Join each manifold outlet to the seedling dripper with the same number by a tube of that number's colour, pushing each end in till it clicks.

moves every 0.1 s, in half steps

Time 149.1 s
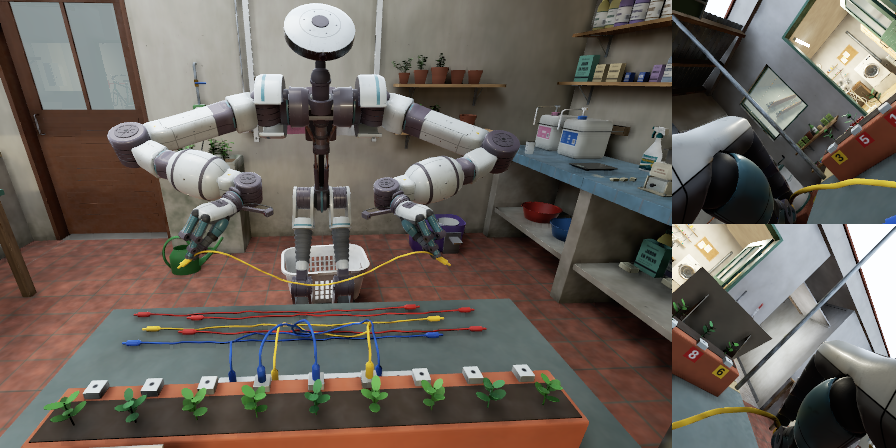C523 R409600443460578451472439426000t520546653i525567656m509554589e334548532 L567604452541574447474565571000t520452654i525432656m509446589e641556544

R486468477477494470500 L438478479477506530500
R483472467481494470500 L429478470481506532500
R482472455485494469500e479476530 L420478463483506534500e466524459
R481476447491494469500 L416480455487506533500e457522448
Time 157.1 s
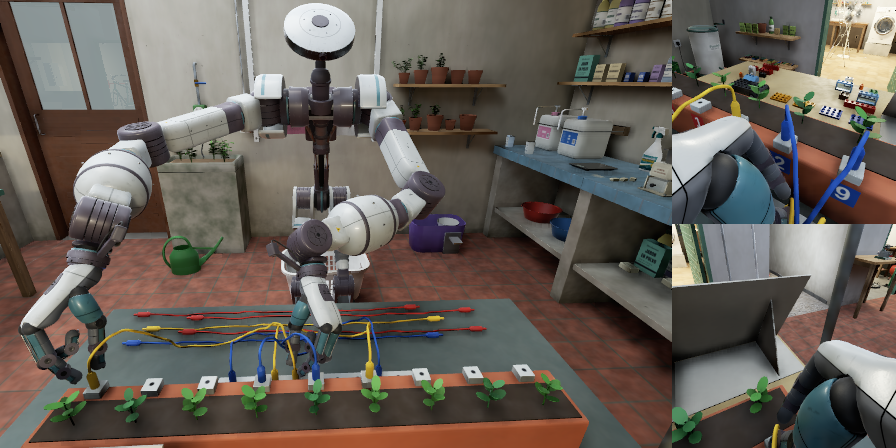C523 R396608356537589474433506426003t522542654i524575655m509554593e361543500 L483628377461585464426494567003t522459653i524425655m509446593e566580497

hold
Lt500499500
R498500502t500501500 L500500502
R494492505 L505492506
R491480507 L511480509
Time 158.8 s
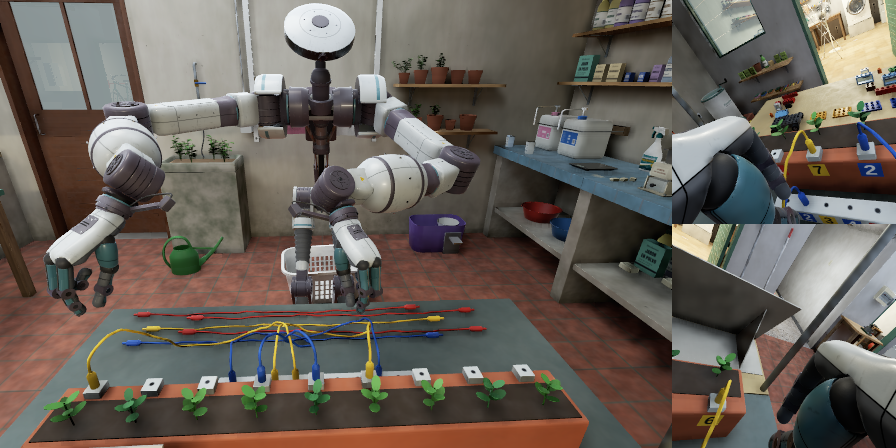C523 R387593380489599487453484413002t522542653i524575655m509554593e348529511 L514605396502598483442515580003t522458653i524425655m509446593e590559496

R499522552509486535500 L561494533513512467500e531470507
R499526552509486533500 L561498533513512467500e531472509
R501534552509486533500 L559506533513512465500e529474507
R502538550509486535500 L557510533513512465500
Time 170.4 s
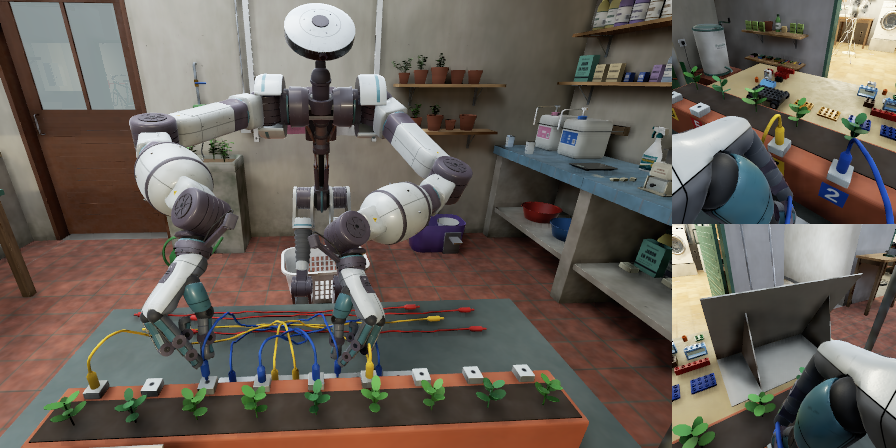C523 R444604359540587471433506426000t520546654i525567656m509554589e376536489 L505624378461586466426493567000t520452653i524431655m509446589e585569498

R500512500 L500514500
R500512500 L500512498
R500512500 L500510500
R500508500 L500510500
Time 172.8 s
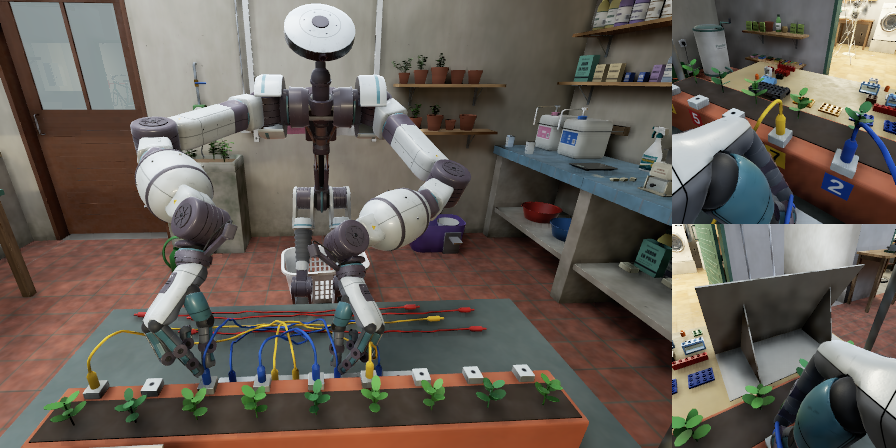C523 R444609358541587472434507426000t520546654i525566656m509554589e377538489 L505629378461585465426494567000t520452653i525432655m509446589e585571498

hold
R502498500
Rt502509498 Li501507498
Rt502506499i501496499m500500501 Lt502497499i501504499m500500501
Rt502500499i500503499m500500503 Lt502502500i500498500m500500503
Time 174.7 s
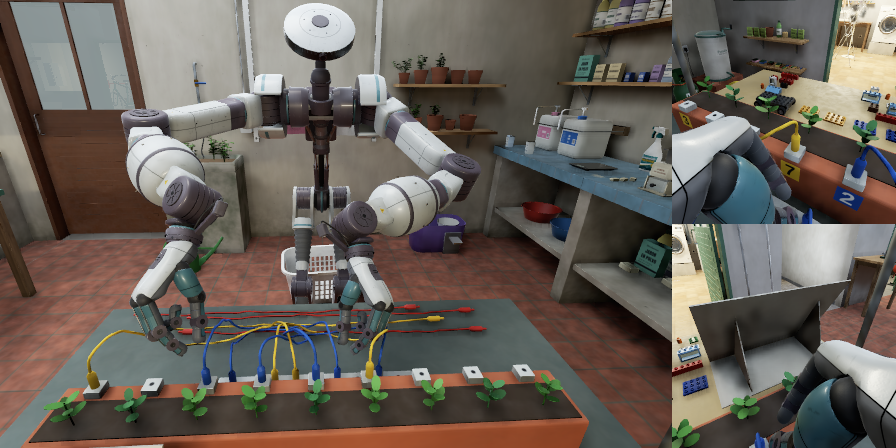C523 R437598364537588472434504425002t522542653i524575655m509554593e369532493 L510618384464587466427496568002t522458653i524425655m509446593e594565500

R462466548509486533500 L542450542513512467500e532448497
R458478548509486537500 L544458542515514465500e528448497
R458486552509486537500 L546464544515514463500e528450499
R459492556509486537500 L546466546515514463500e526452502
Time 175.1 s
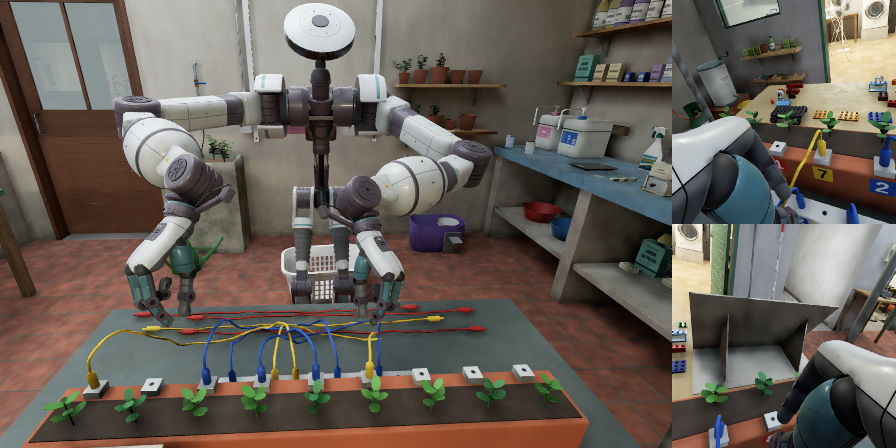C523 R428593374517596479441493419002t522542653i524575655m509554593e363524497 L520608393483596476433506574002t521458653i524425655m509446593e600555500

R457500560509484537500 L549476550515514463500e526458504
R457504562509486537500 L549478550513514463500e527460506
R455512562511486537500 L551488554515514463500e525466508
R457516562509486537500 L549492552515512463500e523468508
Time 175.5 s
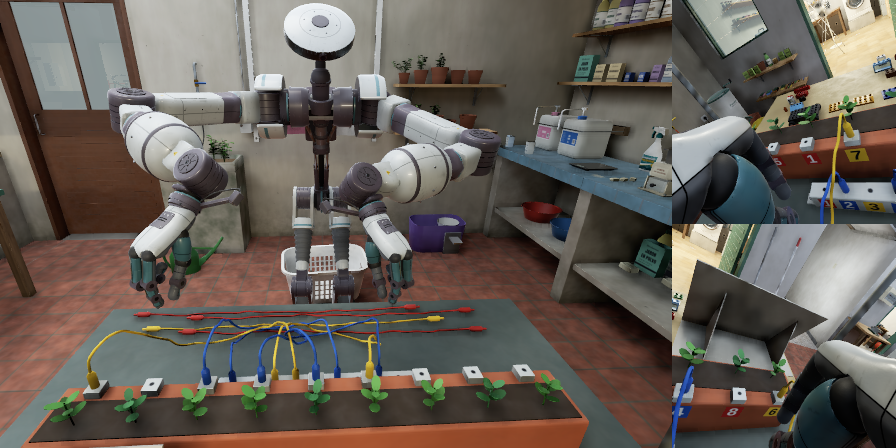C523 R420593386496599484451484414002t522542653i524575655m509554593e357519502 L530604403503599484443515580002t521458653i524425655m509446593e606547502

R457520562509486535500 L551498552515512463500e521470508
R458528564509486535500 L549506552515514463500e521476508
R457532562509486537500 L547510550515514463500e519480508
R459536562509486537500 L547516550515512463500e515484507
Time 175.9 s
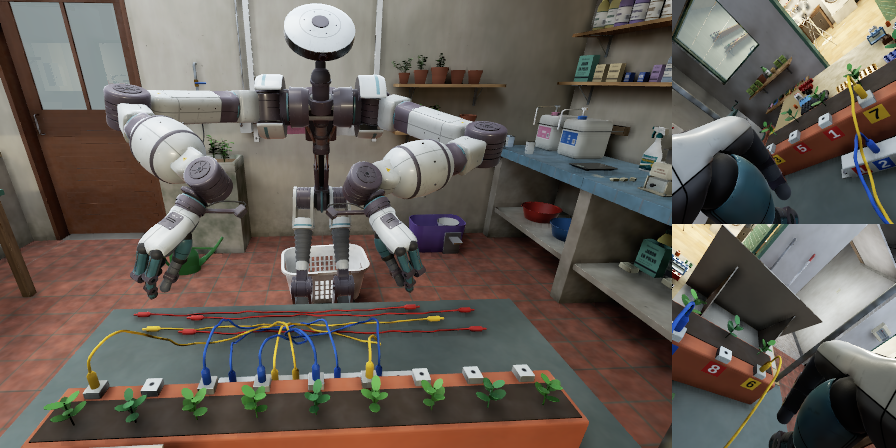C523 R410598399472595488465478409002t522542653i524575655m509554593e352518506 L541604414528596492455521587002t521458653i524425655m509446593e611542504

R461538558509488537500 L544520546513512463500e511486507
R465544555509488537500 L542528544513514463500e509490505
R466548551509486537500 L540536543513514463500e504494504
R468554551509486537500 L538542541515512463500
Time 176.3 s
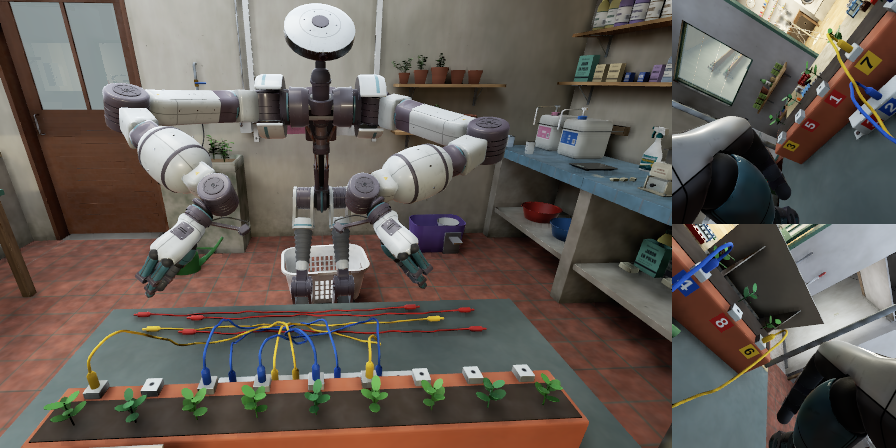C523 R400607412446583490483477404002t522542653i524575655m509554593e350519508 L552610425554584496472523593002t521458653i524425655m509446593e613540505

R470552545509486535500 L531544535513512465500
R474560543509488535500e505532493 L529552534513512465500
R475564534509488537500e505546493 L525560530513512463500
R481570532509486537500e509562493 L522566526513512465500
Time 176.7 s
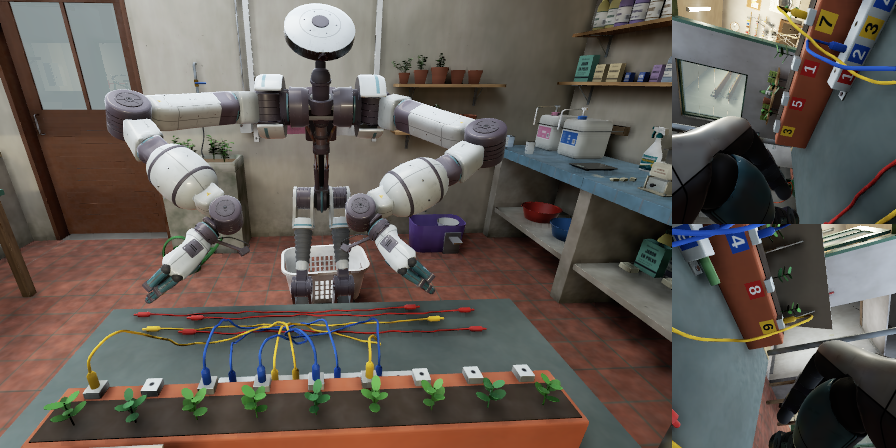C523 R393618421427568488497480402002t522542653i524575655m509554593e351525507 L560619432574568497486520597002t521458653i524425655m509446593e611542505

R484578526507488534500e511566493 L516574521511512467500e472522484
R488584521506490528500e517562490 L514580519510510473500e471530487
R491578513503494516500e512564499 L509578513507506483500e475536490
R495562507e505556506 L507564505e484532497
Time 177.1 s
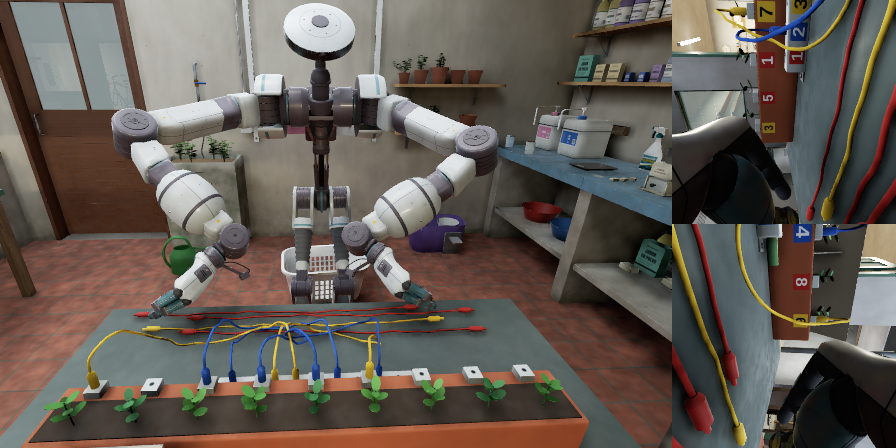C523 R390633425417553485508485401002t522542653i524575655m509554593e353538506 L563634435585552496496515599002t521458653i524425655m509446593e606548502

R498538504 L502540504
hold
L500500500
hold
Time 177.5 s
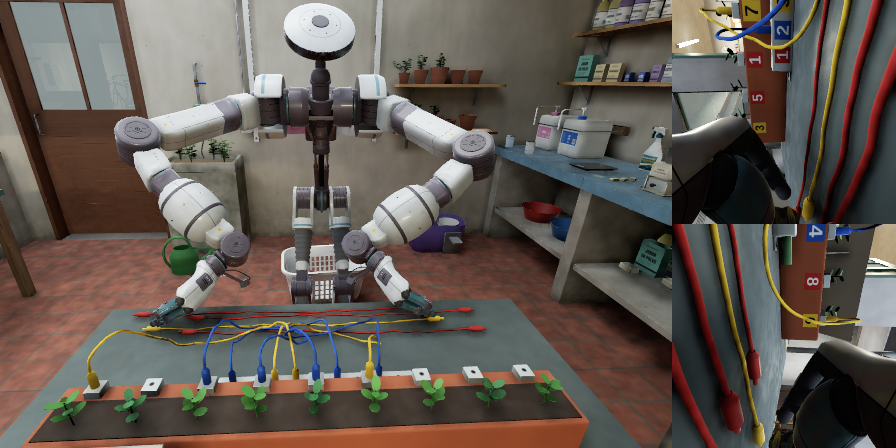C523 R390638425417553485508485402002t522542653i524575655m509554593e354542507 L563639436585552496496515599002t521458653i524425655m509446593e605551502

hold
hold
R502520500 L494518501
R504536500 L492532499
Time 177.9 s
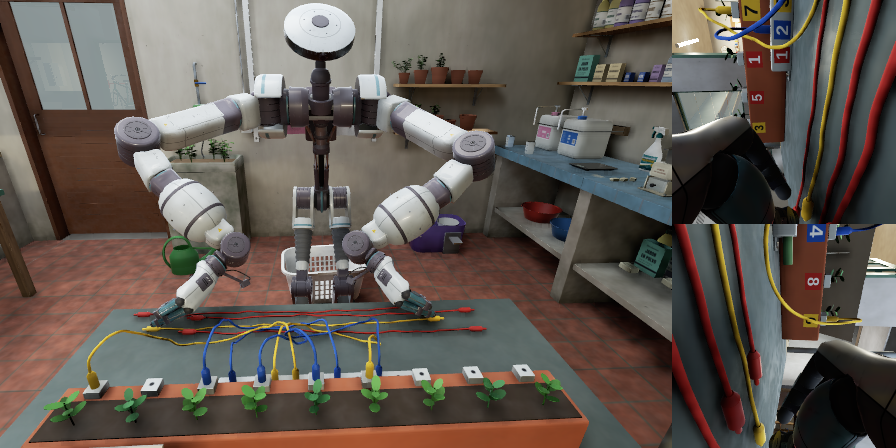C523 R390639425417553485508485402002t522542653i524575655m509554593e354543507 L563640436585552496496515599002t521458653i524425655m509446593e604552502

R504540500 L492538501
R502526498 L498526498
R500514500 L498516500
R500506502
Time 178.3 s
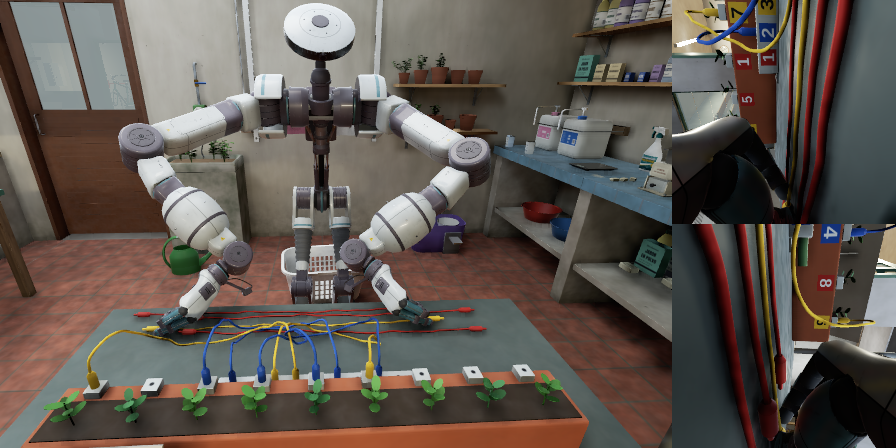C523 R391645425416553485508485401001t519543652i524575655m509554593e356547506 L562646436585552496496515599001t519457653i524425655m509446593e602556502

Lt503502501
Rt503498501 Lt504502501
Rt503499501i500498500 Lt504500501i500502500
R498506498t503502501i501494500 L502506500t503496501i500505500
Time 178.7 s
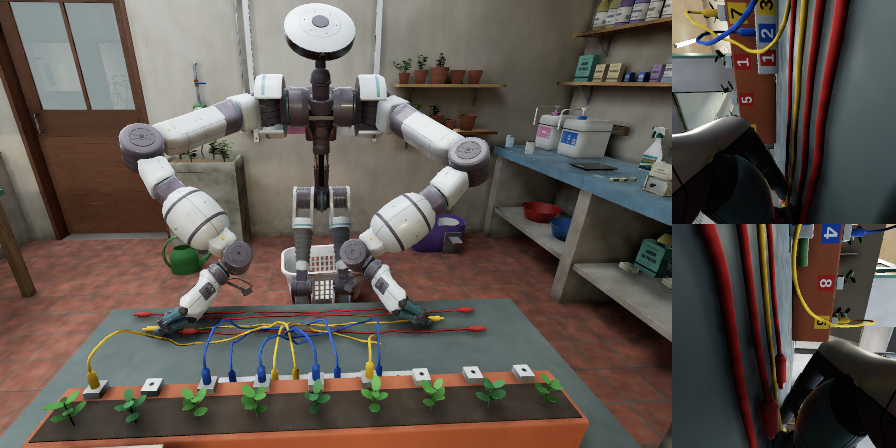C523 R391645425417553485508485401000t519543653i524574655m509554593e356547506 L562646436585552496496515599000t518456653i524426655m509446593e602556502

R498508498t503503501
Rt503504501i501494500 L502508500t503495500i501506500
R498508500t503505500i501493499 Lt503493500i501507500e498496496
Rt503507500 Lt504492498i501509497m500500499
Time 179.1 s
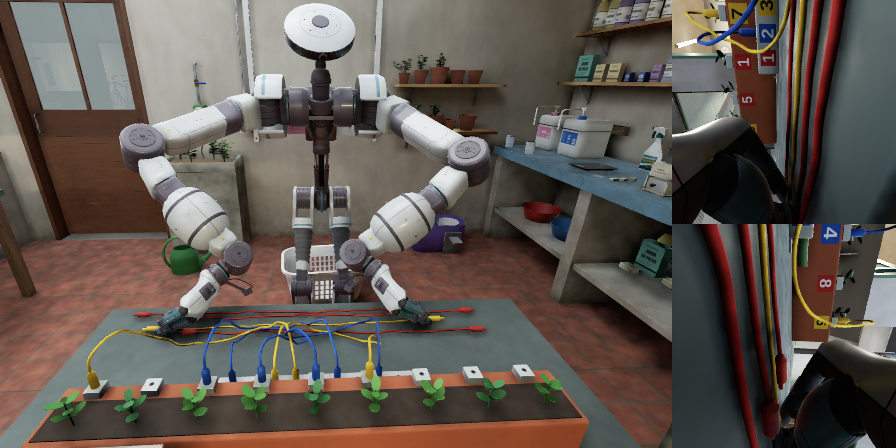C523 R391645425416553485508484402000t518545654i524571656m509554593e356547506 L562646436585552496496515599000t518453654i524429656m509446593e601556501

R498506498t504508498i502490497m500500499 L502506498t504491498i502510497m500500498
R498500498502500500500m500500498e500490498 L502498498t504490498i502511497m500500497
R498490500t504508498i502488497m500500497 L502488500t503491498
R498472500 L502472500
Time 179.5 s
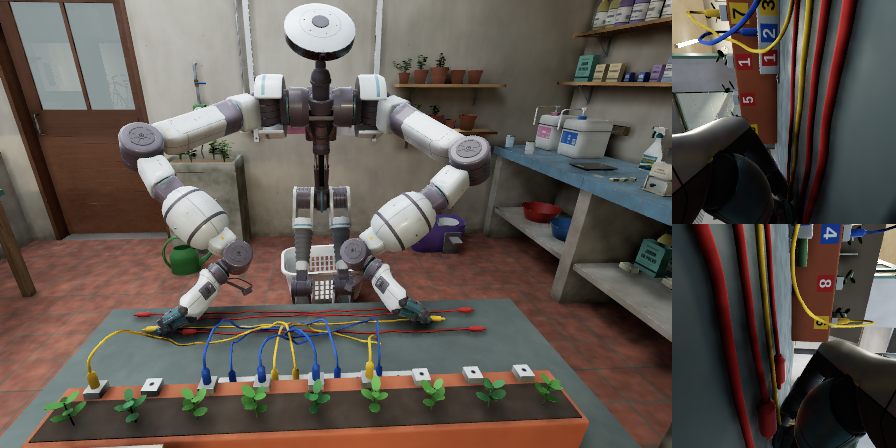C523 R391644425416553485508485401000t520547654i525569656m509554591e356546505 L562645436585552496496515599000t519452654i525430656m509446590e602554501

R498460500 L500460500m500500499
R498468500m500500499 L500468500m500500499
Rm500500499 Li501510497m500500498
Rt502510497m500500498
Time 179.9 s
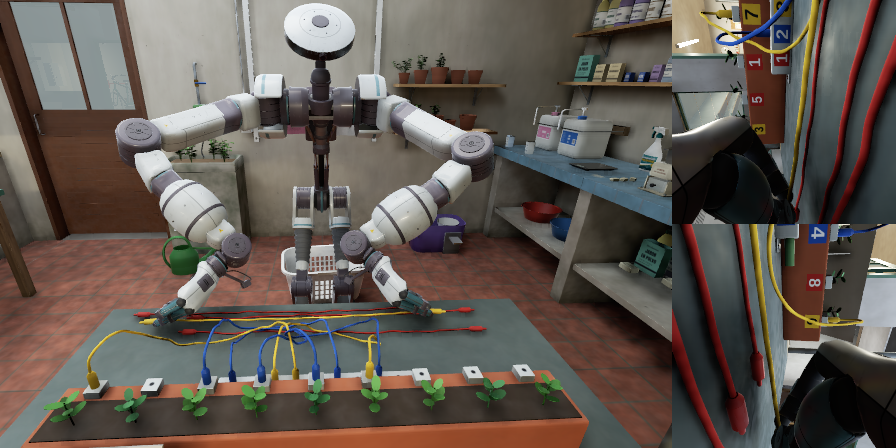C523 R390639425417553485508485401000t520547654i525568656m509554589e354544507 L562639436585553496496515599000t519452654i524431656m509446589e604552502

hold
R500500500
hold
hold
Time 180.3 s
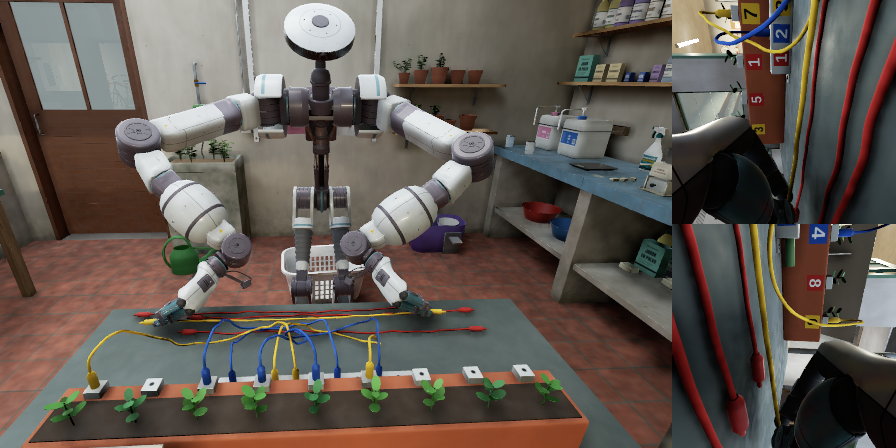C523 R390639425417553485508485401000t520547654i525568656m509554588e354543507 L562639436585552496496515599000t519452654i524431656m509446588e604552501

hold
R500478504e492484503 L502476504
R503452512498500496500e481470512 L505450512498500504500
R504424526491500489500e462462529 L508422523491500509500
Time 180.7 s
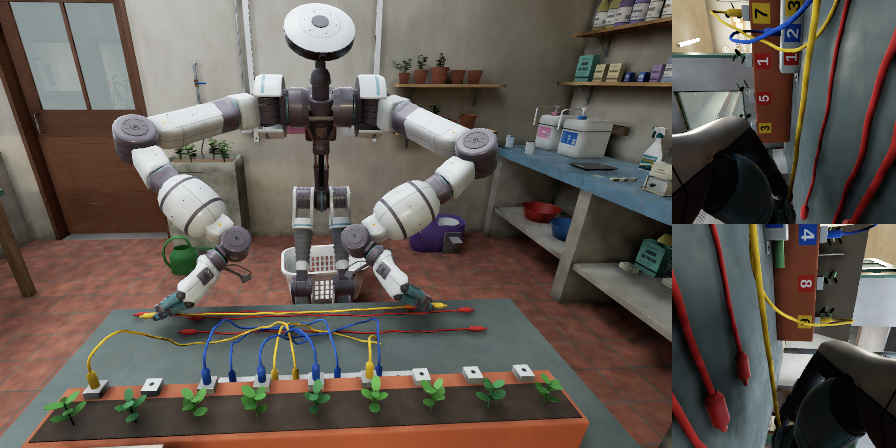C523 R391633426418554484508484402000t520547654i525568656m509554588e352541508 L563633437584554495496516599000t519452654i524431656m509446588e606549502

R504414540484502483500e448464547 L509416535483498516500
R501424550478502480500e447476553 L508424545476498518500
R502440550472500478500 L508438545469500517500
R506460548470500477500m500500501 L508458543468500519500e548494538
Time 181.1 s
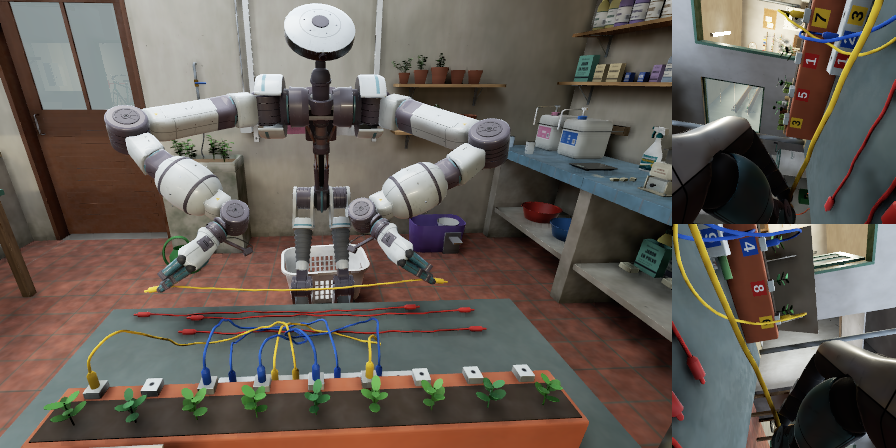C523 R392619436427563475504467406000t520547654i525568656m509554588e342535518 L564619446577562484493533594000t519452654i524431656m509446588e617543510

R514464539470500477500 L509462535468500521500m500500501e546494540
R523466532472500474500 L511462529468500523500e544494542
R533464529472498474500 L510460525470502523500e546494546
R542462522472498474500 L510454521470502525500e544492546
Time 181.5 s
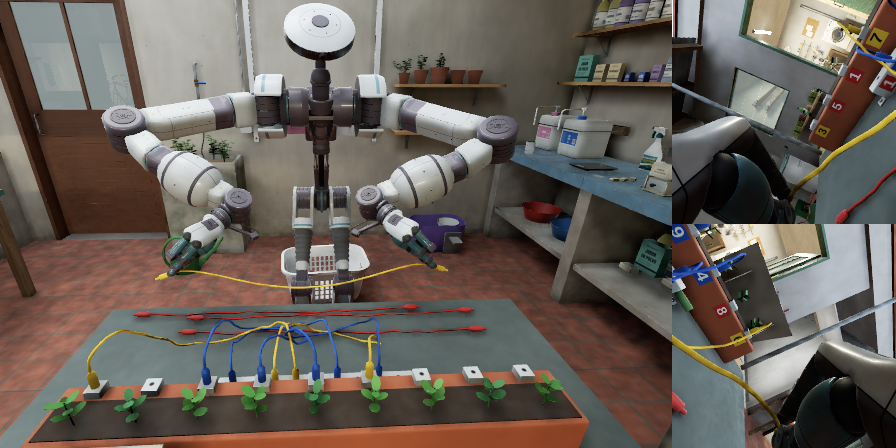C523 R398611442439569460497448415000t520547654i525568656m509554589e336536526 L565611451565569469487551585000t519452654i524431656m509446589e627541518

R554464517471496472500 L509452515470504525500e542492546
R555466509473496472500 L511454507470504527500e541492549
R553470505477496470500 L512460501472504527500e541494551
R556472497479496470500 L514464495474504528500e539492551
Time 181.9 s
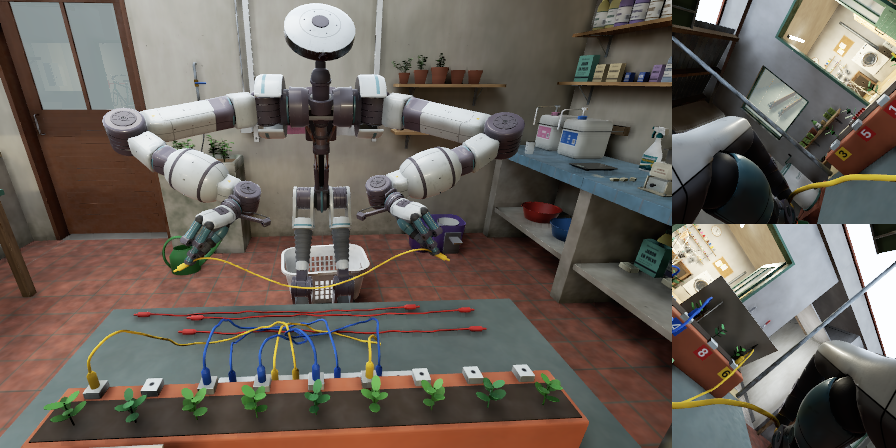C523 R410604443456572446486436425000t520547654i525568656m509554589e336538526 L567601451550572453477564574000t519452654i524431656m509446589e636540529

R560478495479496468500 L515470491477506530500e535492551
R563480488479494468500 L516472482477506532500
R569480482481494468500 L518474474477506532500
R580480475487494467500e531516463 L521476464481508534500
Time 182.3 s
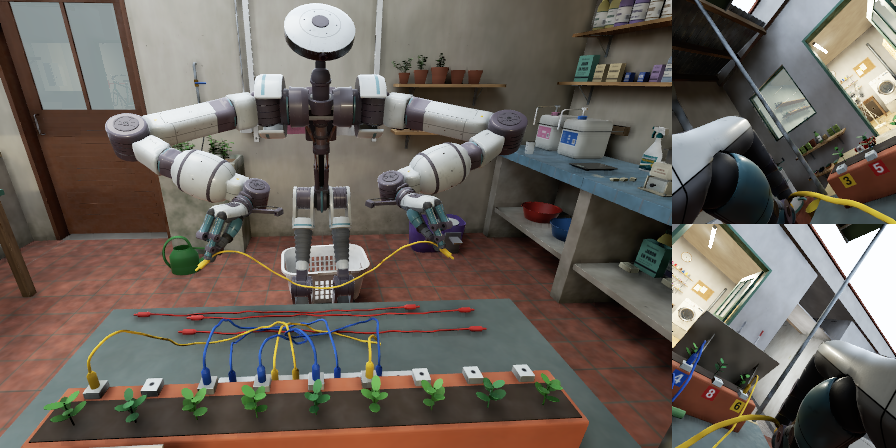C523 R424600440475572436473431433000t520547654i525568656m509554589e339541523 L569596447531573439465568564000t519452654i524431656m509446589e642539539

R591482468491494465500e540514452 L524476456487508535500
R597482461493494465500e546514450 L528478449489506535500
R597484461495496466500e552518449 L527480445491506533500
R597486459497496470500e554520449 L525484442493506531500
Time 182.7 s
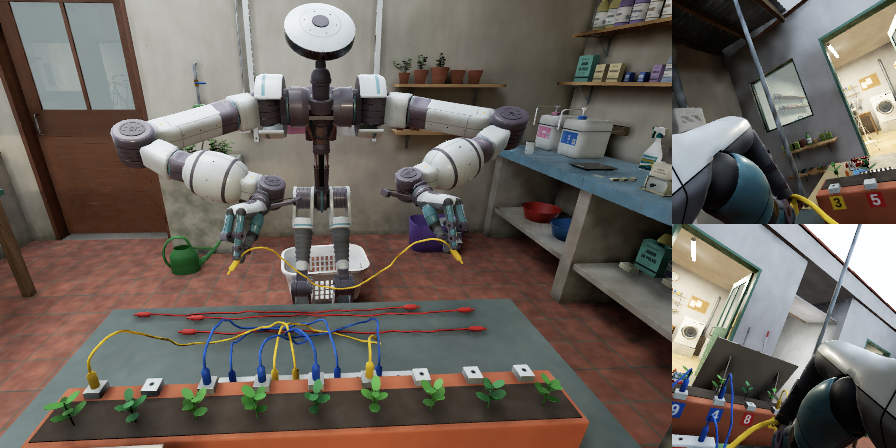C523 R443596433493573432461435435000t520547654i525568656m509554589e349544512 L573592437513574433453564561000t519452654i524431656m509446589e647536547

R597490457497496472500e559518446 L525486440495504529500
R596490453498496476500 L526490437496504524500
R596486449498498478500 L526488433496504522500
R594490449502498480500e568518452 L526492429500502522500e497490492
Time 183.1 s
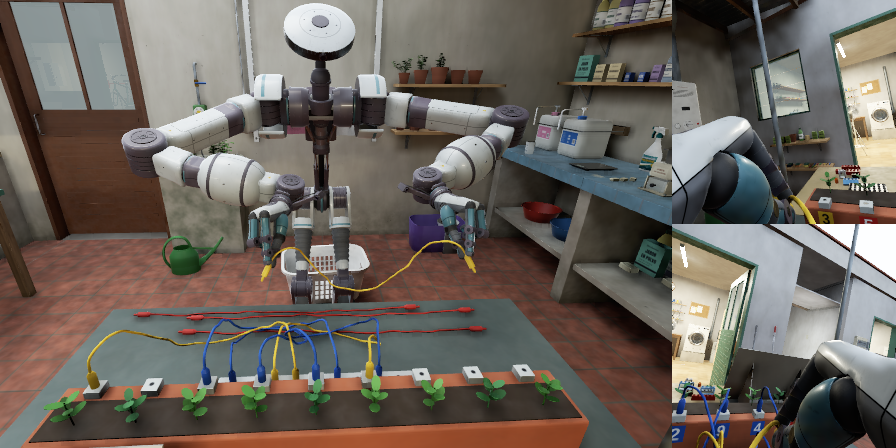C523 R463594424507572431451442434000t519547654i525568656m509554589e362549501 L577589424498572431444556561000t519452654i524431656m509446589e648535549

R593492445506498477500e568510454 L523492426504502522500e494486482
R591490440512498477500e566504458 L525490421508502523500e490484479
R587492436518498476500e567506462 L525492417514502525500e488484473
R584490430522500474500e565504464 L524490409519500528500e482482461
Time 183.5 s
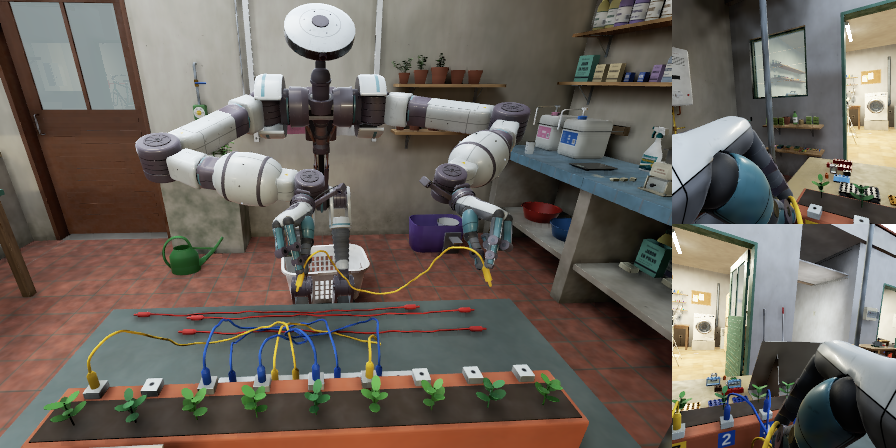C523 R485592410521576439443459429000t519547654i525568656m509554589e376551492 L582587406482575437435540565000t519452654i524431656m509446589e647532545

R580494427524502472500e567506466 L524494405521498528500e476482452
R573496419526502472500e568504470 L523496400523496528500e469480443
R565500416526504474500e568502472 L521498394525496528500e460480431
R559512414528504477500e574504473 L518506392526496526500e449480420
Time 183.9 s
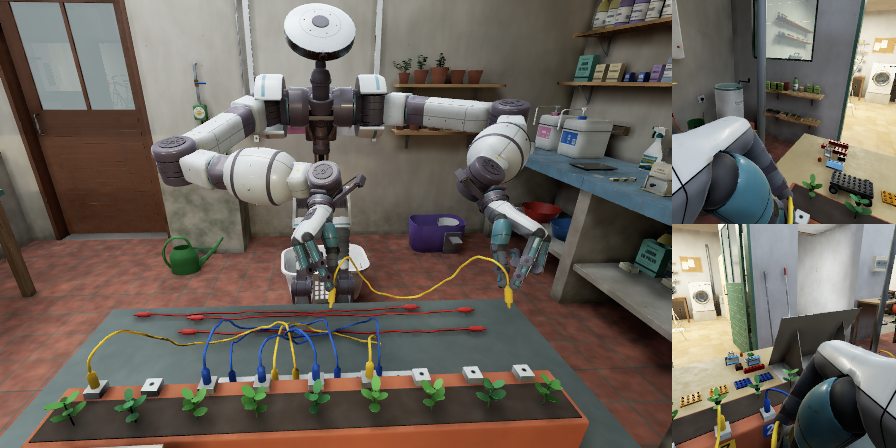C523 R501592394535581453435485426000t519547654i525568656m509554589e391551485 L586587386467579449428514568000t519452654i524431656m509446589e640528534

R555530417530504481500e580506475 L517516396530496521500e438480413
R547554425531504489500e582510479 L514530408531496513500e430486412
R539578438528502495500e583518483 L509542425529498505500e428496416
R526598457520500500500e566530492 L505556447520498500500e442512437
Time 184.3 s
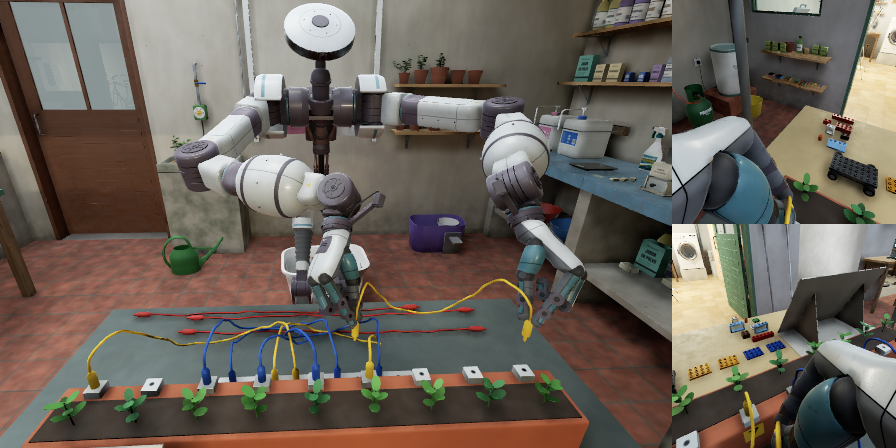C523 R511605380540587470433505426000t519547654i525568656m509554589e408554481 L589594369460585465426494568000t519452654i524431656m509446589e627526517

R514602475e546538502 L503556468510500497500e458520460
R505590490502500502500e527540508 L501552486504500498500
R500568496e515532509 L499536494
R498538500 L498522500
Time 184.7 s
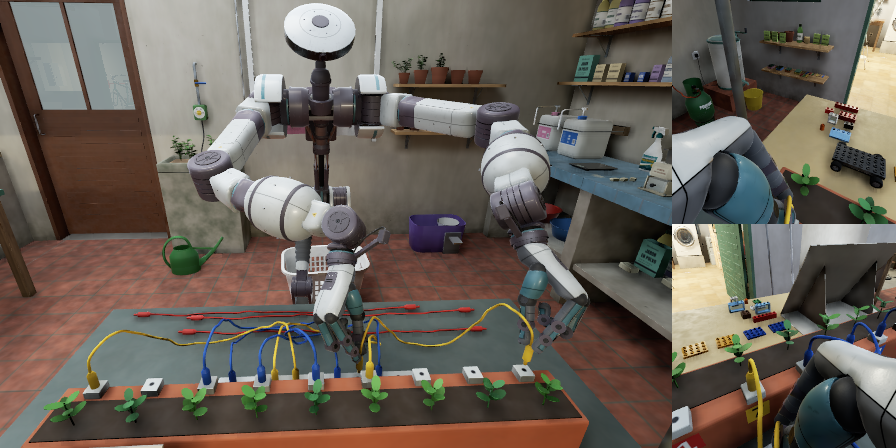C523 R512620378540588473433507426000t519547654i525568656m509554589e416561481 L589603366461586467427492567000t519452654i524431656m509446589e621530511

hold
hold
hold
hold
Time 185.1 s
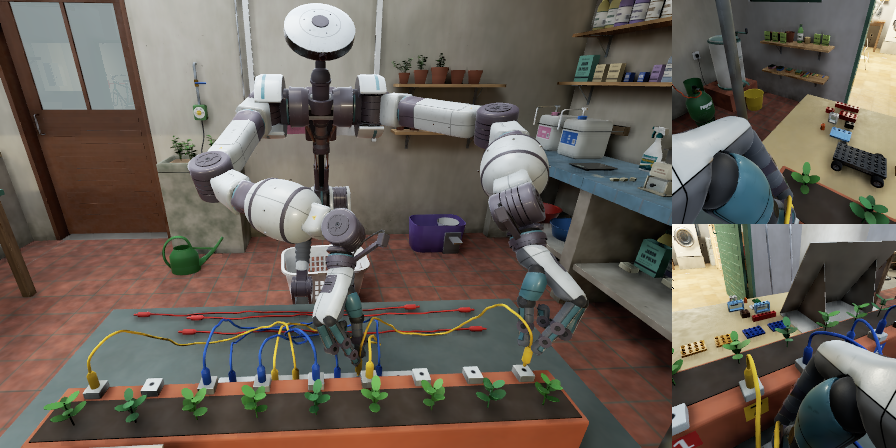C523 R512622378539588472433507426000t519547654i525568656m509554589e416562482 L589604366461586467426493567000t519452654i524431656m509446589e621530511

hold
hold
hold
hold
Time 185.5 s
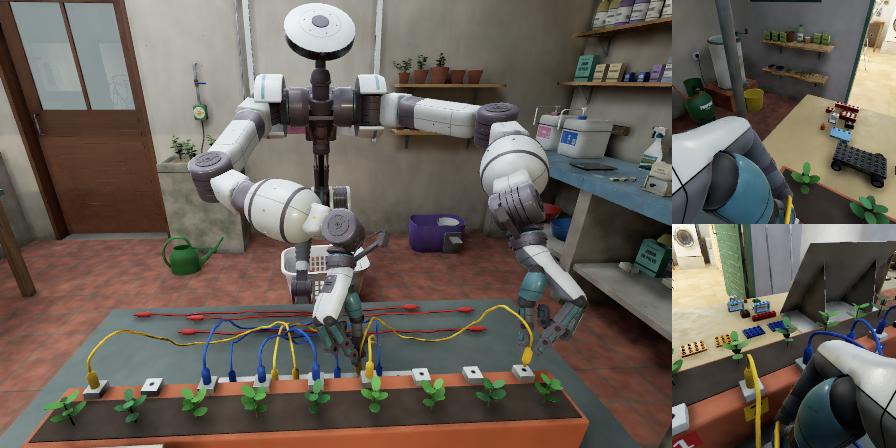C523 R512622378539588472433506426000t519547654i525568656m509554589e416562482 L589604366461586467426493567000t519452654i524431656m509446589e621530511

hold
hold
hold
R498506502500500498500 L502506502
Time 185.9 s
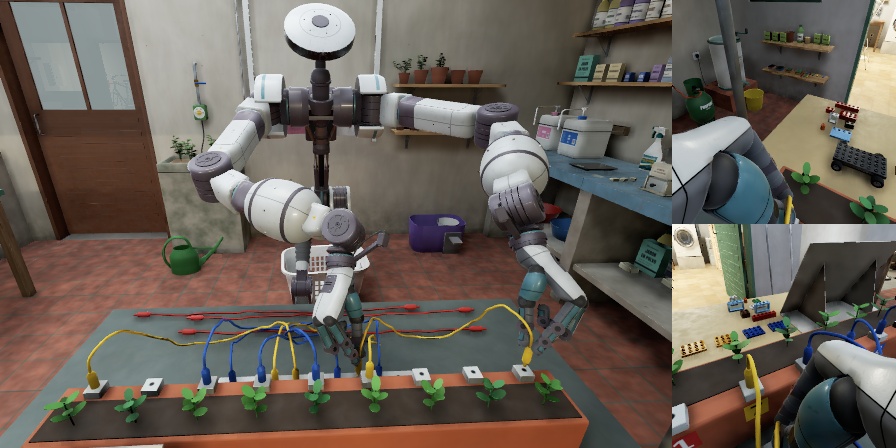C523 R512622378539588472433506426000t519547654i525568656m509554589e416562482 L589604366461586467426493567000t519452654i524431656m509446589e621530511

R498514504499500494500 L502512502498500498500
R498518502 L502514500
R500514500 L500512500
R500512500 L500512500
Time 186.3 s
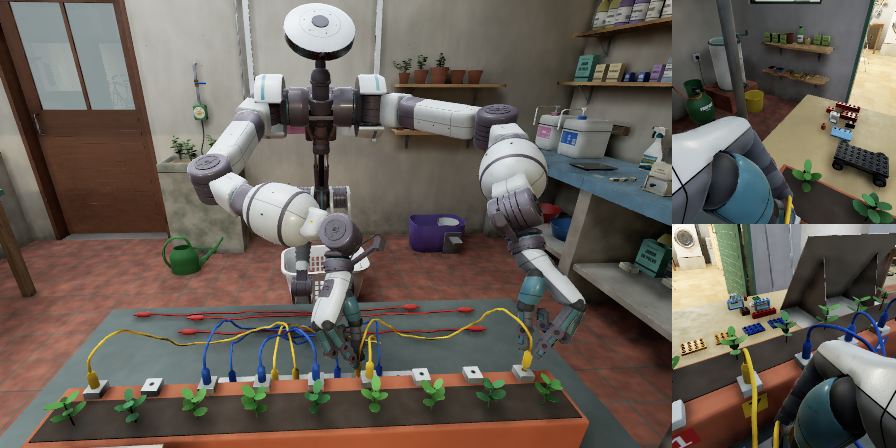C523 R512625378542587472433508426000t519547654i525568656m509554589e415564483 L589606366462586466426494567000t519452654i524431656m509446589e621531511

R502514502 L500514500
R502510500
hold
R500508498500500500500
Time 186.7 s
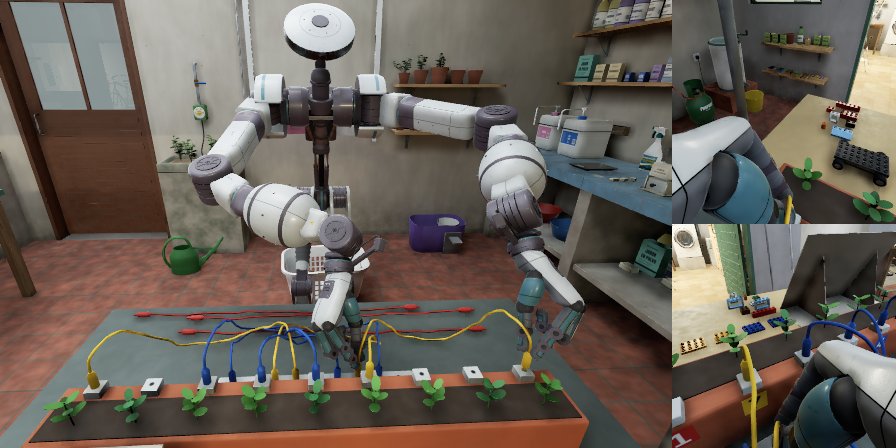C523 R512625379542586472433508426000t520547654i525568656m509554589e415564483 L589607366462586466426494567000t519452654i524431656m509446589e621532511

hold
L500508500
hold
hold
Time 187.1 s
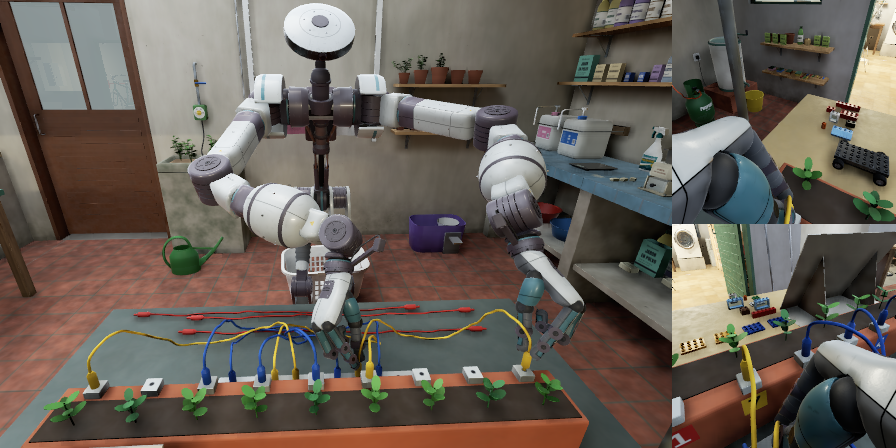C523 R512625379542586471433508426000t520547654i525568656m509554589e415564483 L589607367462586466426494567000t519452654i524431656m509446589e621532511

R502512496 L500512496
R502516496 L500516496
R502522496 L500524496
R499526494 L500530496
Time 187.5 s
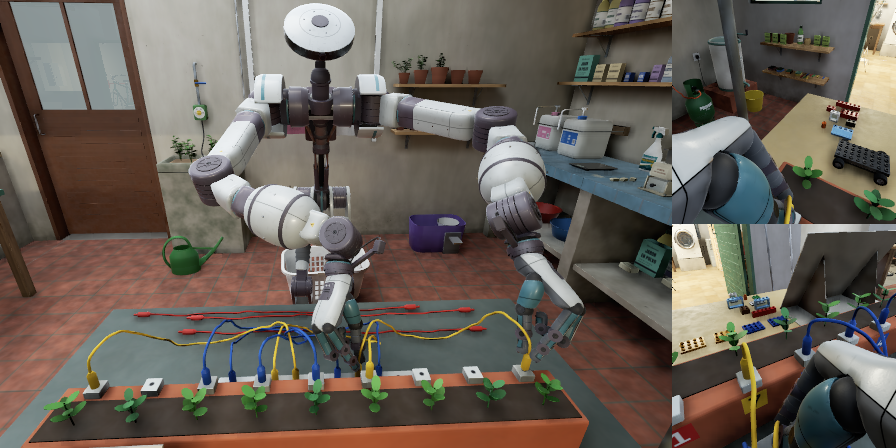C523 R512626379542586471433507426000t520547654i525567656m509554589e415565483 L589608366462586466426494567000t519452654i524431656m509446589e620533511

R499532494e506506501 L502532496
R499540494e506508501 L502540496
R499546492 L501546494
R501550492 L499550492
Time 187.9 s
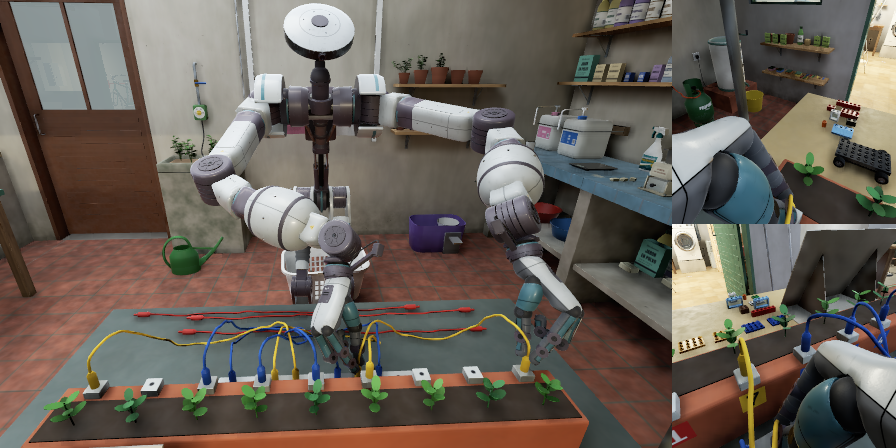C523 R511628379542586470433507426000t521546654i525567656m509554588e416566483 L590610367462585465426495567000t521452654i524431656m509446589e620535510

R501544492 L499542490
R501540494 L499538492
R503526494 L499524494e500496498
R505510493 L497508494e502488500
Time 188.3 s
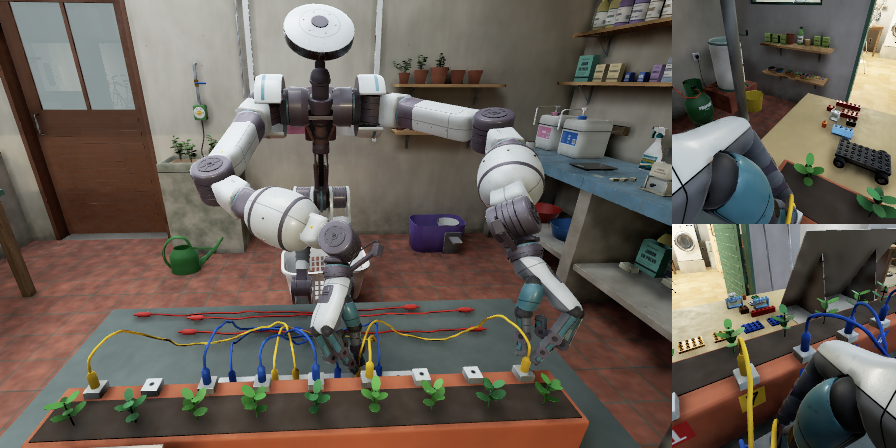C523 R511628379542586470433507426000t522546654i525568656m509554588e416566483 L590610367462585465426495567000t521452654i524431656m509446589e620534510

R505500493 L498500496e502488500
R504496496 L498494496
R504496498
L498496498
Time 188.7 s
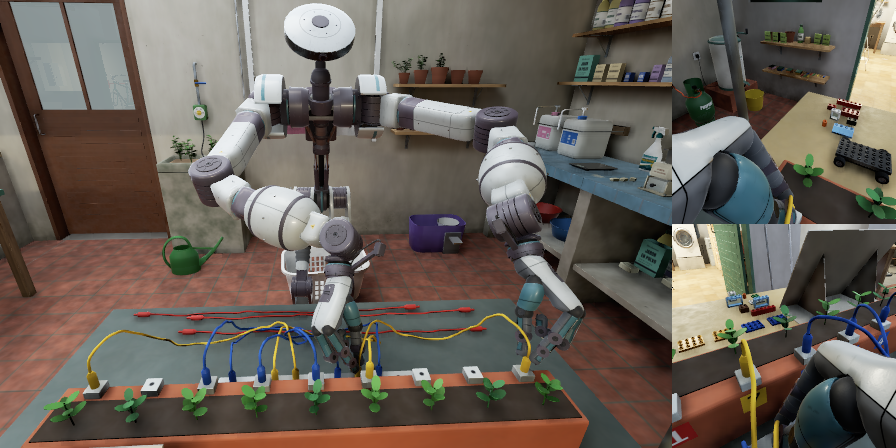C523 R512627378541587472433507426000t520547654i525568656m509554588e415565483 L590609366462586466426494567000t520452654i524431656m509446589e620533511

hold
R502500498
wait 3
Rt503505498i501495498m500500502 Lt502495498i501505498m500500501
Rt502499499i500502499m500500503 Lt502502499i500499499m500500503
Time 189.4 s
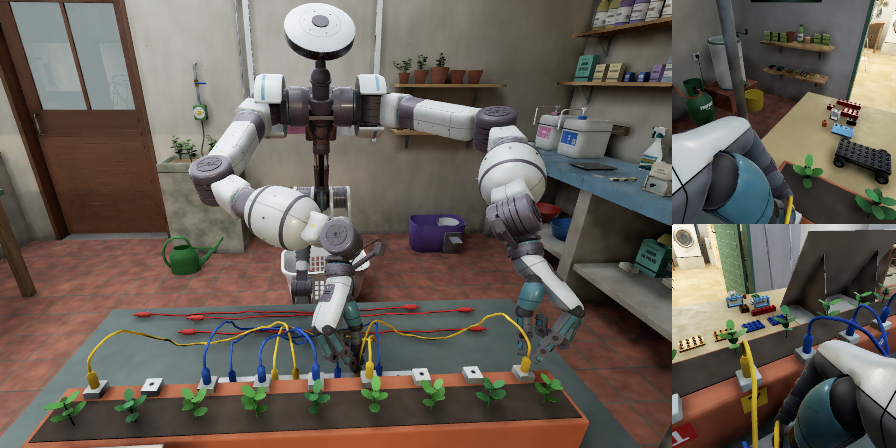C523 R512627378541587472433508426000t519548653i525568656m509554589e416565483 L590609366462586466426494567000t519451654i524432656m509446589e620533511

Rt502494500i499506499m500501504 Lt502506499i500494499m500500504
Rt502494500i499507499m500501504 Lt502507499i499494499
Rt502494500 Lt502507500i499494500
Rt501498500m499501503 L500506500t501503500i500498500
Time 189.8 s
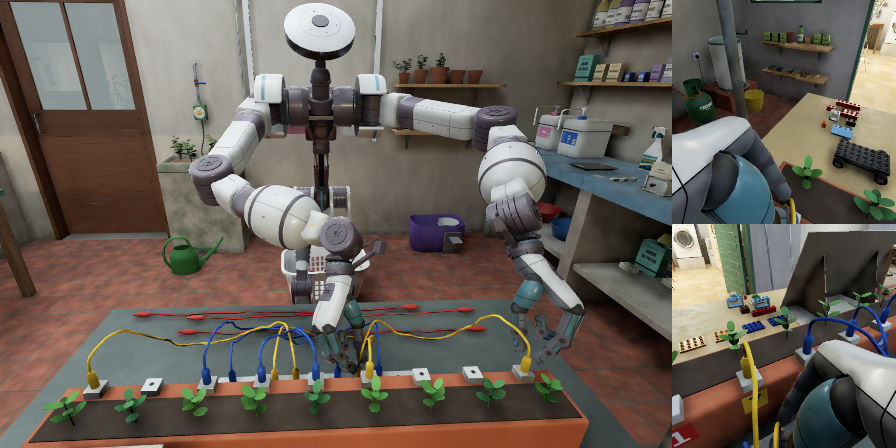C523 R512627378541587472433508426002t521542653i524574655m509554592e416564483 L589608366462586466426494567002t521458653i524426655m509446593e620532510

Ri500501500
Rt500501500 Lt500499500
Rm500500501
R500502498 L500500502
R494494503 L504492504
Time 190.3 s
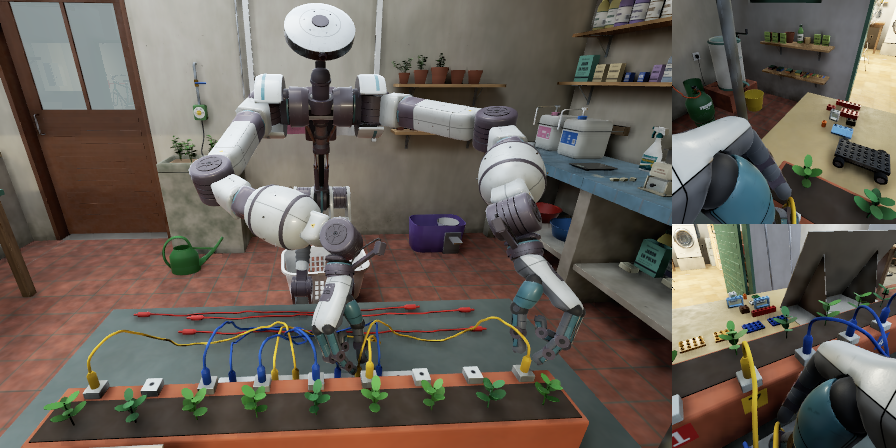C523 R512627378541587472433507426003t522542653i524575655m508554594e416565483 L589609366462586466426494567002t522458653i524425655m509446593e620532511

R489482507 L511480509
R477462514 L518460520
R464446521500498502500m500500499e450472501 L523446532500500498500
R448438527503494512500e444456497 L520444538505506486500
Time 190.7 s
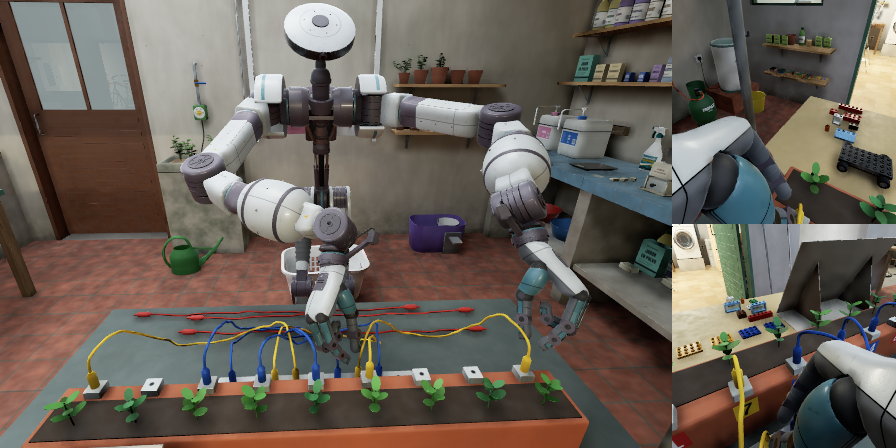C523 R507620381541587471433507426003t522542653i524575655m508555594e409562483 L593602370463586466426495567002t522458653i524425655m509446593e625529515

R441440531506490524500e449448495 L512452541510510473500
R435448532509488533500e455446496 L502468544513514467500e513456513
R429458533511488537500e458446498 L500478544513514465500e509460511
R423464535511486537500e456448502 L496486547513516463500e507466509
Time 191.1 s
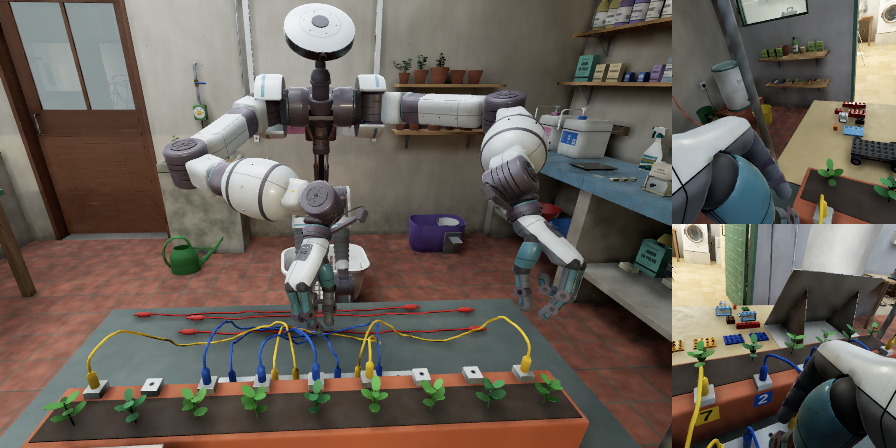C523 R493609388524594478438497421003t522542653i524575655m508555593e398551483 L595594379479594474432505573002t522458653i524425655m509446593e629521519

R419470537511486537500e452452506 L494494549513516463500e505474508
R415474540512486539500e453454508 L491498551513514463500e505476506
R411480540512486539500e453458510 L487506553513514465500e502480504
R409488540510486539500e451462514 L485512554513514465500e500484502
